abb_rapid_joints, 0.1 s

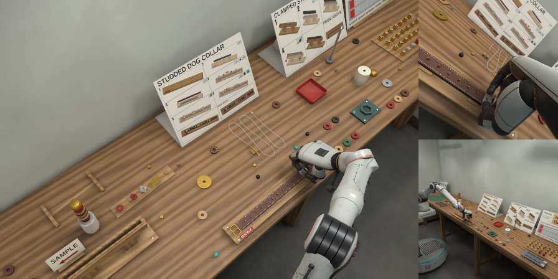R joints 75 48 75 32 67 -123, 381 -612 29, 8 1 -100, 100 1 8, 8, tips 25 45 155, 25 85 157, 9 63 95, -14 59 84, -31 58 77. Torso joints 513. Base. Camera 113 120 1361, 39 -36 -85, -68 -73 0
MoveAbsJ [75.3,48.4,74.5,31.7,67.5,-122.9], vmax, fine, tool0;
g_MoveTo 7.7;
Set_thumb [25.0,44.8,154.7];
Set_index [25.2,84.9,156.9];
Set_middle [9.0,62.7,95.3];
Set_ring [-13.8,59.4,84.3];
Set_little [-30.6,57.9,76.6];
Set_torso [512.6];
Set_base [0.0,0.0,0.0];

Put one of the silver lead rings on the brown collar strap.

MoveAbsJ [75.3,48.4,74.7,32.0,67.2,-123.0], vmax, fine, tool0;
g_MoveTo 0.0;
Set_thumb [24.9,48.7,153.4];
Set_index [25.7,80.8,155.0];
Set_middle [9.0,62.8,95.5];
Set_ring [-13.9,59.6,84.1];
Set_little [-30.2,57.9,76.7];
Set_base [-0.2,0.0,0.0];
